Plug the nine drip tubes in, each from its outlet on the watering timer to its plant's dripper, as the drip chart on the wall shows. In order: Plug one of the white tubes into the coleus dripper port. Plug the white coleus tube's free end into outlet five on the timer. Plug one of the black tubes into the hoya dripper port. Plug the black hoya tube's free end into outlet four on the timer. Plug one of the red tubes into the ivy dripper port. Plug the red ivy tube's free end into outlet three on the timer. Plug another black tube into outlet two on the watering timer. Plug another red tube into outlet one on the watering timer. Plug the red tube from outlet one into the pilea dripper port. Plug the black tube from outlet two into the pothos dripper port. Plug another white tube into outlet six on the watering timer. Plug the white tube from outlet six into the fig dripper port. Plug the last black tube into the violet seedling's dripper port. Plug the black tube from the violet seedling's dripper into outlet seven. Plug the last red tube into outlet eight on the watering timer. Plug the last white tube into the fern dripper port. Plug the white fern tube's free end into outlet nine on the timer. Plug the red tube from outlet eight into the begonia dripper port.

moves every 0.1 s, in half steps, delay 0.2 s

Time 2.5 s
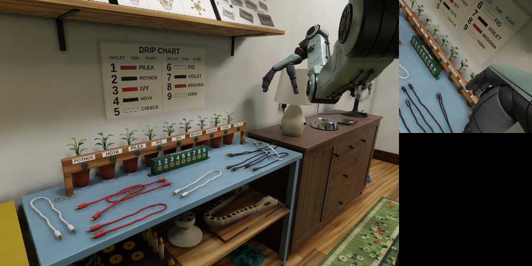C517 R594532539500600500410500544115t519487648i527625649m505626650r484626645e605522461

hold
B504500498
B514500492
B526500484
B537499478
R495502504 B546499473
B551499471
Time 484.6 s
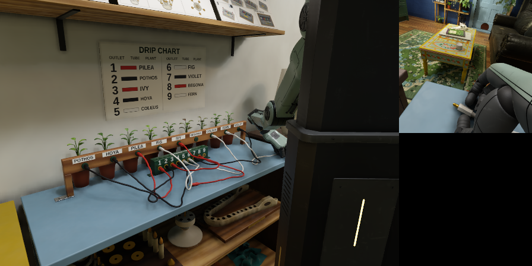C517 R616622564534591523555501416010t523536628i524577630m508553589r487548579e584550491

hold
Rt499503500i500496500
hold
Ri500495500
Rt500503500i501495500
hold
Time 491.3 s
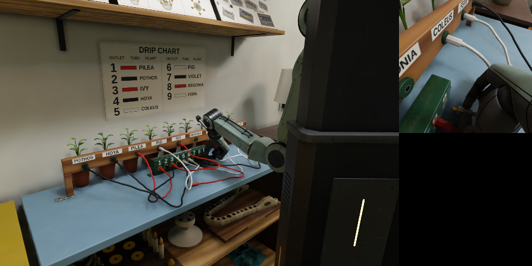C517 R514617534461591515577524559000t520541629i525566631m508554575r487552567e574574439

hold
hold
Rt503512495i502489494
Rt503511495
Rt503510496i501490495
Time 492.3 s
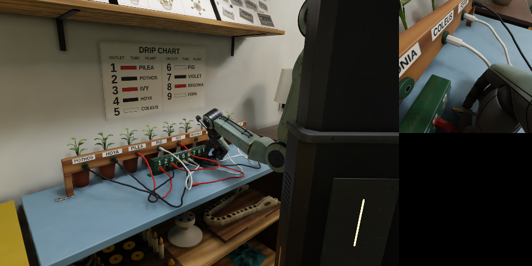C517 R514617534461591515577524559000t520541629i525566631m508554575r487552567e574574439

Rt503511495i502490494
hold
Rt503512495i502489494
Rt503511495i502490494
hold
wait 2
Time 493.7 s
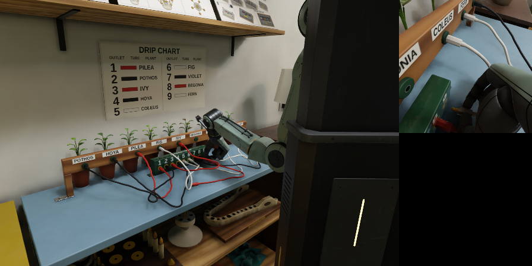C517 R514617534461591515577524559000t520541629i525566631m508554575r487552567e574574439

Ri502489494
Ri502490494
Rt503513494i502488493
Rt503512495i502489494
Rt503511495i502490494
hold
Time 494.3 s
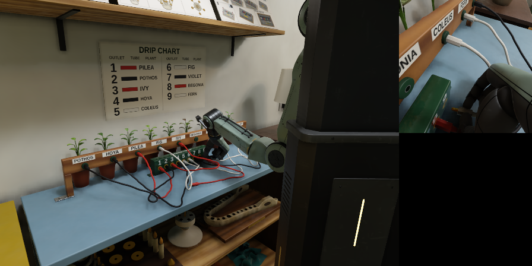C517 R514617534461591515577524559000t520541629i525566631m508554575r487552567e574574439

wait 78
Ri502489494
Ri502490494
hold
hold
hold
hold
hold
hold
hold
hold
hold
hold
hold
hold
hold
hold
hold
hold
hold
hold
hold
hold
hold
hold
hold
hold
hold
hold
hold
hold
hold
hold
hold
hold
hold
hold
hold
hold
hold
hold
hold
hold
hold
hold
hold
hold
hold
hold
hold
hold
Ri502489494
Ri502490494
Ri502489494
Ri502490494
hold
hold
hold
hold
hold
hold
hold
hold
Ri502489494
Ri502490494
Ri502489494
Ri502490494
hold
R501500502500506500500
R496498508497512499500
R495498510496514499500
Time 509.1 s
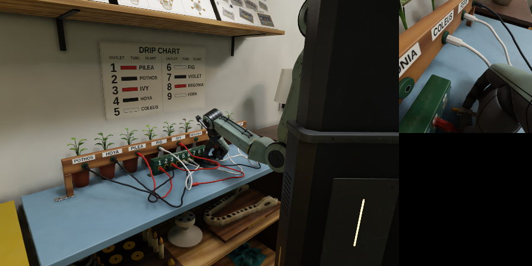C517 R514617534461591515578524558000t520541629i525566631m508554575r487552567e574574440

R496500508496514499500
R498500507497510499500
hold
R503500501500502500500
hold
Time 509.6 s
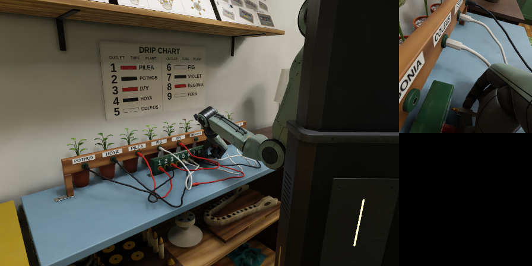C517 R513616536464592517584524549000t520541629i525566631m508554575r487552567e570573444

hold
Ri502489494
R502502499i502490494
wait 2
Rt503512495i502489494
Rt503511495i502490494
hold
R501502502501500502500
R499504504503500503500
R498506507508500504500
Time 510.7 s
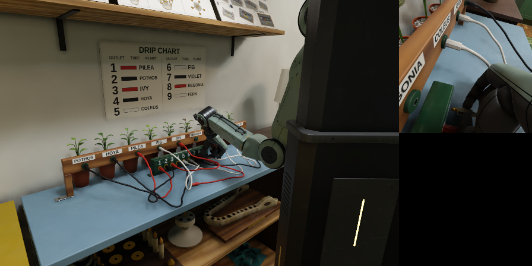C517 R513616536464592517584524548000t520541629i525566631m508554575r487552567e570573444

R497508509508498506500
R496508508508498506500
R497506505506500504500t504512494i502488493
Rt505514493i503486492
Rt504516492i503485491
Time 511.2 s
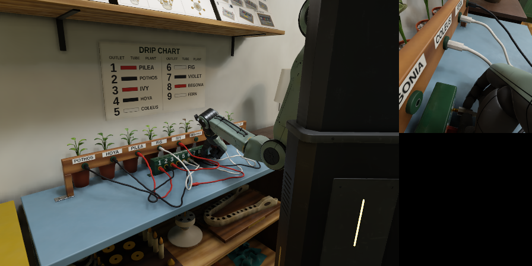C517 R512617538460589522582524551000t519541629i525567631m508554575r487552567e571573442

Rt505518491i504483490
Rt505520489i504481488
Rt505521489
R497502505
R494500506
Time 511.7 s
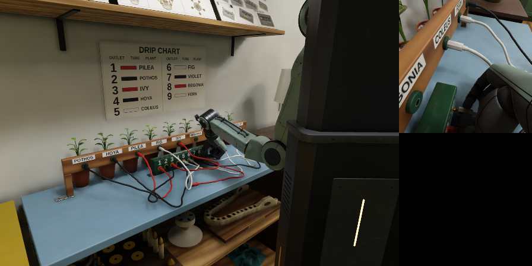C517 R512617538459589523582525551000t519541629i525566632m508554575r487552567e571573442

R492500507
R490500509
R490500509
R489500510
R487500511
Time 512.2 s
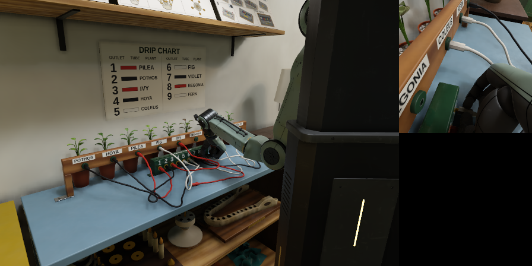C517 R511616538460589523583525551000t519542629i525567632m508554575r487552567e570573443

R485500511
hold
hold
R487500513
R488500514
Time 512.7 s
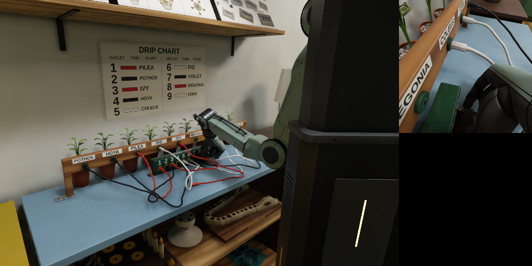C517 R510616538460589523583525550000t519543629i524567632m508554575r487552567e569573444

hold
R487500513i504479487
hold
hold
R493500504
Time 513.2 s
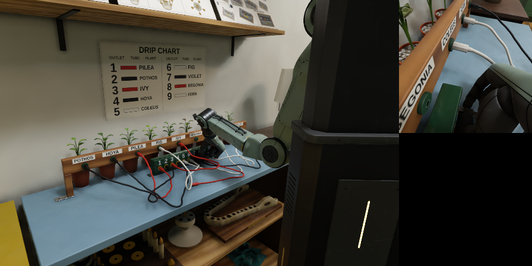C517 R510616539460589523583524550000t519543629i525567632m508554575r487552567e568572445

R498502501
R501502497
R505502496
hold
hold
